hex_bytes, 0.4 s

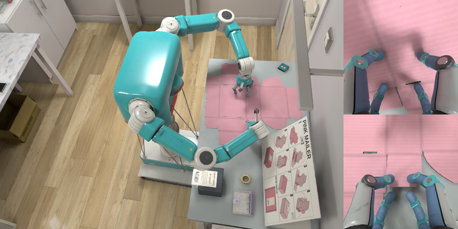R 264 1332 708, 6 85 52, 64 37 -68, 34, tips 0 -24 123, 24 0 123, 0 23 123, -24 0 123. L 244 1345 970, 1 100 0, -91 1 -41, 76, tips 0 45 123, 45 0 123, 0 -45 123, -45 0 123. Base. Camera 2160, -11 85 52, 99 12 0

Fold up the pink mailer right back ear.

87D77F85D804804800BB280080080080080080080080080080080080080080080080080080066A800800800800800800800800800800800800800800800
